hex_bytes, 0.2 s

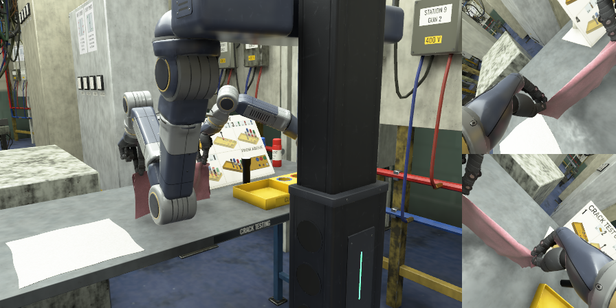R -104 263 1225, 0 100 0, -72 0 69, 0, tips 15 37 125, 25 49 125, 7 51 127, -10 43 56, -22 42 51. L -283 263 1098, 0 100 0, 43 0 -90, 0, tips 16 -38 125, 25 -48 125, 8 -49 126, -10 -43 56, -22 -42 51. Base. Camera 420, 0 20 98, 100 2 0

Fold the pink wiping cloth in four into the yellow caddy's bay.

800800800800800800FFF800800800800800800800800800800800800800800800800800800800800800FFF800800800800800800800800800800800800800800800800800800
